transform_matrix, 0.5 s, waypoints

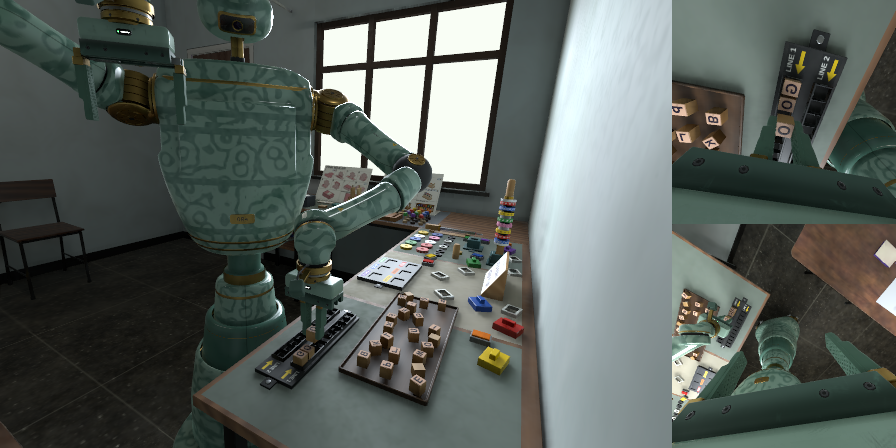R 385 -147 469, 0 0 -100, 0 -100 0, 110. L 388 135 61, 0 1 -100, -71 -70 0, 21. Base. Camera 965 6 437, -93 27 -24, 27 96 4
right matrix: 1.000 -0.001 -0.004 0.385 -0.001 -1.000 0.000 -0.147 -0.004 0.000 -1.000 0.469; gripper: 0.110
left matrix: 0.699 -0.715 -0.005 0.388 -0.715 -0.699 0.010 0.135 -0.011 -0.004 -1.000 0.061; gripper: 0.021
base: 0.000 0.000 0.000

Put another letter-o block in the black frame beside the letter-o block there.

right matrix: 1.000 -0.001 -0.004 0.385 -0.001 -1.000 -0.001 -0.147 -0.004 0.001 -1.000 0.469
left matrix: 0.699 -0.715 -0.008 0.388 -0.715 -0.699 0.011 0.136 -0.013 -0.002 -1.000 0.036; gripper: 0.013
